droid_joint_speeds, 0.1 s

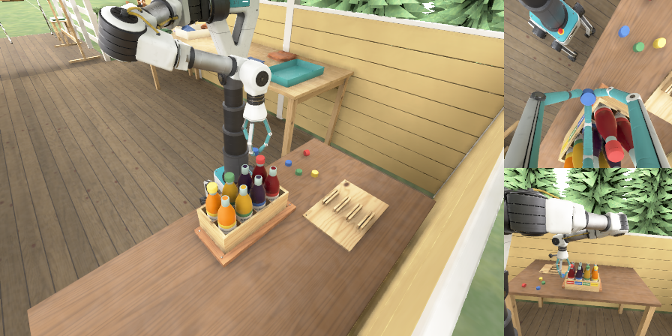R joints 88 50 -117 134 68 -71 80, 407 -154 171, 1 0 -100, 99 13 1, 25, tips 0 -19 198, 16 10 200, -17 10 199. Torso joints 485. Base. Camera 1005 -591 721, -62 44 -66, 57 82 2

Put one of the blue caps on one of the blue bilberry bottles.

[0.28, 0.38, 0.11, -0.10, 0.35, -0.07, -0.57, 0.94, 0.000, 0.000, 0.000, 0.000, 0.000, 0.000, 0.000, 0.000, 0.000, 0.010, 0.000, 0.000, 0.00]
